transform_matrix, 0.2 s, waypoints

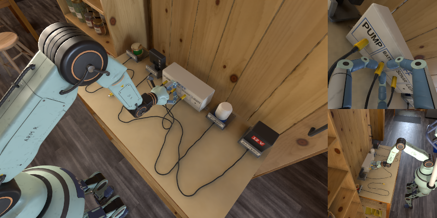R 655 24 890, 93 0 -37, 16 -90 41, 23, tips 0 -20 132, 17 9 133, -17 10 133. Base. Camera 241 -315 1553, 38 37 -85, 72 -70 1
matrix: 0.333 0.165 0.929 0.655 0.437 -0.899 0.003 0.024 0.835 0.405 -0.371 0.890; gripper: 0.023; thumb: 0.000 -0.020 0.132; index: 0.017 0.009 0.133; middle: -0.017 0.010 0.133
base: 0.000 0.000 0.000

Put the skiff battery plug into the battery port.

matrix: 0.332 0.164 0.929 0.654 0.437 -0.899 0.002 0.024 0.836 0.405 -0.371 0.890; gripper: 0.027; thumb: 0.000 -0.023 0.132; index: 0.018 0.010 0.132; middle: -0.018 0.011 0.133
